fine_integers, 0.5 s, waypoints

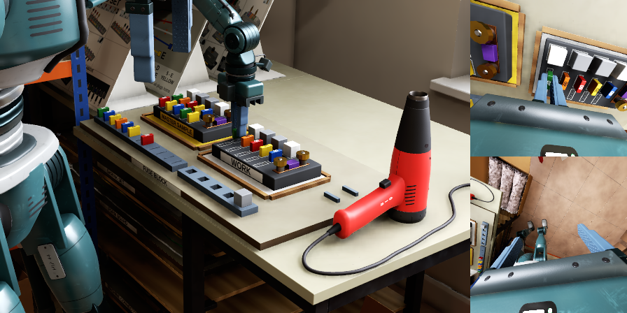R 405 -300 1249, 0 0 -100, 0 -100 0, 110. L 288 473 857, -1 0 -100, 77 -63 -1, 8. Base. Camera 701 -1093 1491, -24 89 -40, 96 26 1
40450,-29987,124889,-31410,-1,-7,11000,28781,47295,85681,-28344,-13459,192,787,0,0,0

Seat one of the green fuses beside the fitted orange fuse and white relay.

40441,-29927,124884,-31415,-1,-2,11000,28709,47304,84155,-28343,-13422,202,0,-22,-5,4
